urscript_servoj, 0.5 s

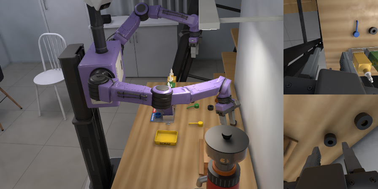R joints 85 20 85 54 -76 -97 -62, 675 -202 61, 16 -21 -97, 79 62 0, 50. L joints 138 35 30 81 -20 -89 21, 570 320 232, 0 0 -100, -39 -92 0, 46. Torso joints 706. Base. Camera 370 -1279 905, -9 86 -51, 99 5 -10
servoj([1.4798, 0.3532, 1.4772, 0.9384, -1.3179, -1.6894, -1.0903]) # right
rq_move(120) # right
servoj([2.4170, 0.6182, 0.5169, 1.4071, -0.3559, -1.5617, 0.3731]) # left
rq_move(130) # left
set_torso([0.706])
set_base([0.000, 0.000, 0.0000])

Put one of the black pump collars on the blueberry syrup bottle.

servoj([1.4278, 0.3151, 1.4517, 0.8426, -1.3591, -1.5933, -1.1656]) # right
set_base([0.000, 0.000, -0.0002])
